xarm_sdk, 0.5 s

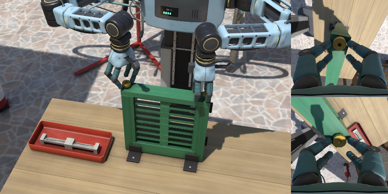R 419 -146 1103, 0 0 -100, 77 -64 0, 33, tips 18 -24 131, 19 25 132, -19 25 131, -19 -24 131. L 433 122 1103, 0 0 -100, 98 18 0, 33, tips 19 24 131, 19 -25 132, -19 -24 131, -19 24 131. Base. Camera 1379 158 1987, -70 -17 -69, -22 98 -2
right.set_servo_cartesian([418.7, -146.4, 1103.4, -179.9, 0.0, 50.3])
right.set_gripper_position(251)
right.move_thumb(18.2, -24.1, 131.0)
right.move_index(18.6, 25.1, 131.6)
right.move_middle(-18.6, 24.6, 130.7)
right.move_ring(-18.6, -24.2, 131.1)
left.set_servo_cartesian([432.7, 121.7, 1103.4, -179.9, 0.0, 100.5])
left.set_gripper_position(252)
left.move_thumb(18.9, 24.1, 131.0)
left.move_index(18.6, -25.2, 131.5)
left.move_middle(-18.6, -24.5, 131.2)
left.move_ring(-18.6, 24.2, 131.1)
base.move(0.0, 0.0, 0.0)

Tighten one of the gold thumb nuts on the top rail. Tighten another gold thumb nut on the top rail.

right.set_servo_cartesian([441.7, -147.4, 1103.2, -180.2, 0.0, 127.7])
right.set_gripper_position(249)
right.move_thumb(18.2, -24.6, 131.0)
right.move_index(18.6, 24.8, 131.5)
right.move_middle(-18.6, 24.7, 130.7)
right.move_ring(-18.6, -24.3, 131.1)
left.set_servo_cartesian([448.2, 139.2, 1103.2, -179.8, -0.1, 177.9])
left.set_gripper_position(251)
left.move_index(18.6, -24.9, 131.5)
left.move_middle(-18.6, -24.0, 130.7)
left.move_ring(-18.6, 24.6, 131.2)
